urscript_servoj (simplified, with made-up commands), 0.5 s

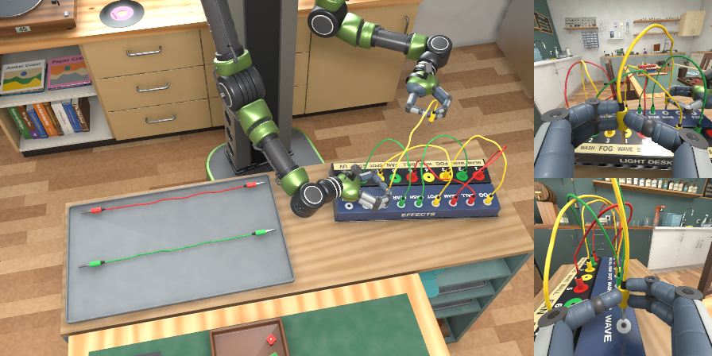R joints -9 19 53 80 -89 -18, 591 84 106, 48 87 -14, 88 -47 11, 4, tips 0 -10 126, 12 11 131, -12 11 131. L joints 43 -16 108 80 -101 -3, 472 274 195, 95 -31 -11, -32 -94 -14, 4, tips 0 9 125, 12 -12 130, -12 -12 130. Torso joints 636. Base. Camera 1188 -539 1269, -54 24 -81, 41 91 0
right: servoj([-0.1646, 0.3296, 0.9296, 1.3932, -1.5538, -0.3113])
right: rq_move(247)
right: set_thumb([0.000, -0.010, 0.126])
right: set_index([0.012, 0.011, 0.131])
right: set_middle([-0.012, 0.011, 0.131])
left: servoj([0.7503, -0.2811, 1.8831, 1.3973, -1.7701, -0.0455])
left: rq_move(247)
left: set_thumb([0.000, 0.009, 0.125])
left: set_index([0.012, -0.012, 0.130])
left: set_middle([-0.012, -0.012, 0.130])
set_torso([0.636])
set_base([0.000, 0.000, 0.0000])

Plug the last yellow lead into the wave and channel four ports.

right: servoj([-0.1621, 0.3529, 0.8533, 1.3862, -1.5452, -0.3577])
right: rq_move(255)
right: set_thumb([0.000, 0.003, 0.119])
right: set_index([0.012, -0.002, 0.123])
right: set_middle([-0.012, -0.002, 0.123])
left: rq_move(255)
left: set_thumb([0.000, -0.007, 0.114])
left: set_index([0.012, 0.004, 0.120])
left: set_middle([-0.012, 0.005, 0.120])
set_base([0.000, 0.000, 0.0004])
